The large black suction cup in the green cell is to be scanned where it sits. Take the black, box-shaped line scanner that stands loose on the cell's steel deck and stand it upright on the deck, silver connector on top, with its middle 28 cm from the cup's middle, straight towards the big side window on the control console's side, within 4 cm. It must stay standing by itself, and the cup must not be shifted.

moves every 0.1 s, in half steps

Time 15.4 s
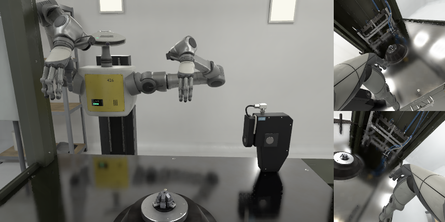C516 R415539448500600500495500400104t509490633i525612635m507613635r489613631e365467546 L516555509500600500506500600104t509510633i525388635m507387635r489387631e567546596

R497498504 L498498502
R498500510496500501500e501498504 L506494499t500498500i500501500m500501500r500502500
R498504522488500500500e499488518 L519486496t500494502i500504501m500502500r500504500
R500512541478500500500e501476539 L541478490500498500500t500498500i500501500r500501500
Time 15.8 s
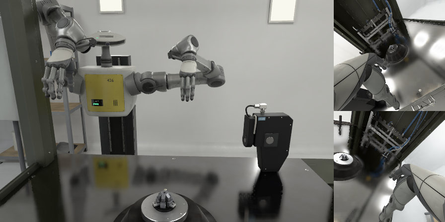C516 R415539451500600494494494400104t509490633i525612635m507613635r489613631e364465548 L519554508500600500506500600101t509506634i525390635m506389635r489390631e567546596

R499520557469500502500e510468555 L565476482500496500500t500497501i500502501r500503500
R500530571467500502500e506472552 L582478475498494500500t500491501i500505501m500502500r500503500
R502536576469500502500e483484525 L592484469498494498500t500499500i500502500r500501500
R503534566474500499500e462498495 L596488466500494498500t500499499i500503499m500505500r500503500
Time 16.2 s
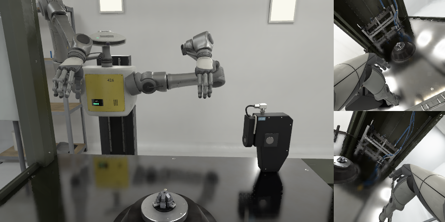C516 R416545464497596471495471404104t509490633i525612635m507613635r489613631e363459558 L537550502499600500502500600093t510502635i525394636m506391635r489391631e567546596

R501528549482498497500e459508478 L594490465500494498500t500501499i500502499m500505500r500504500
R499518528492500498500e472510478 L596494468498492498500t500498500i500504500m500505500r500505500
L598496468498492498500t500498500i500502500m500501500r500505500
L600496469498494498500t500489501i500506501m500503500r500504500
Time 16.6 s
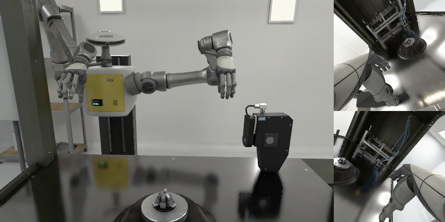C516 R416549469498594465495465406104t509490633i525612635m507613635r489613631e357460555 L558549494499600501498499600088t510500634i525397636m506396635r489398631e567544595

L599498471498494498500t500499500i500503500m500503500
L598500468498494498500t500499500m500502500
R495498503 L598500468498494498500t500490500i500506500m500504500
L598502468498494498500t500502499i500499500m500502500
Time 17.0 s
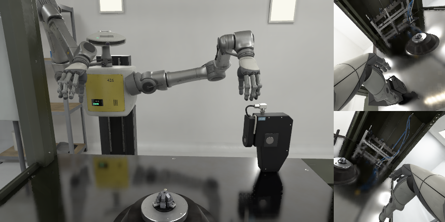C516 R416549469498594466495466406104t509490633i525612635m507613635r489613631e357460555 L579550487498600501494499600074t511492635i525403636m506400635r489399631e566537591

L598504468498492498500t499501500i500501500
L591508471t499506499i500497499
L582508475497494495500
L567506480497494495500i500498500e460416455
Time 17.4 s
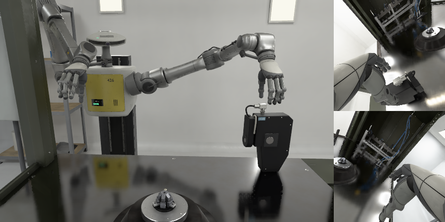C516 R416548469498594466495466406104t509490633i525612635m507613635r489613631e357460555 L597553481499600501490499600081t511498634i525401635m506400635r489399631e560521584

L547504487e462436454
L524504490e474468464
L509498498496498497500e489486484
L500498502e497496495
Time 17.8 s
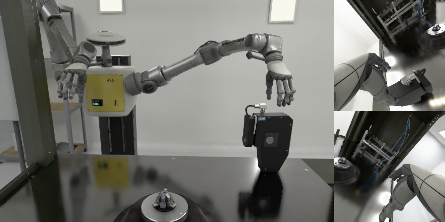C516 R416549469498594466495466406104t509490633i525612635m507613635r489613631e357460555 L603554479500600500489500599082t511498634i525400636m506400635r489399631e555513578

Le498498498
hold
hold
hold
R495498503 L495496507
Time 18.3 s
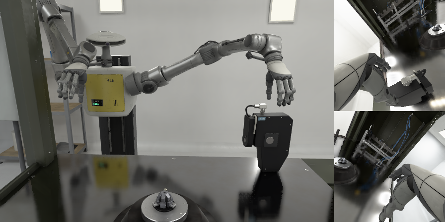C516 R416548469498594466495466406104t509490633i525612635m507613635r489613631e357460555 L602553479500600500489500599082t511498634i525400636m506400635r489399631e555513578

L492494509
hold
L495498507
hold
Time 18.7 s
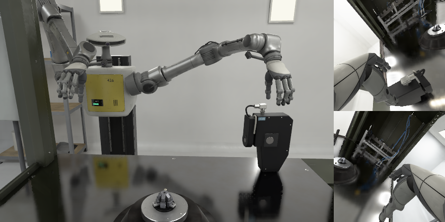C516 R415548469498594466495466406104t509490633i525612635m507613635r489613631e357460555 L602553479500600500489500599082t511498634i525400636m506400635r489399631e556514579

hold
L495512507500502500500
L494532509500504500500t500499500i500501500m500501500r500501500
L495558513500510500500t500496500
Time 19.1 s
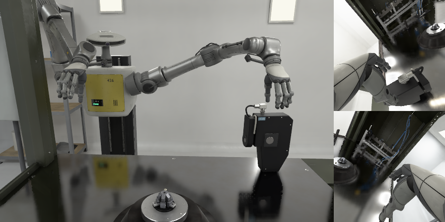C516 R415548469498594466495466406104t509490633i525612635m507613635r489613631e357460555 L602558480500600500491500600081t511497634i525400636m506401635r489400631e557516580

L497578518500512500500t500490500i500505500m500503500r500506500
L497582514500508500500t500498500i500502500r500503500
L496572509500504500500t500497500i500504500m500505500r500505500
L493550505t500497500i500504500m500505500r500505500
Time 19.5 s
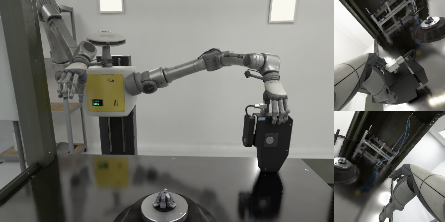C516 R416548469498594466495466406104t509490633i525612635m507613635r489613631e357460555 L602574481500600500496500600071t512492634i525404636m506405635r489405631e560522583

L493532505i500504500m500505500
L495514505t500499500i501500500m500501500
Lt500494500i500504500m500502500
Lt500499500i500501500
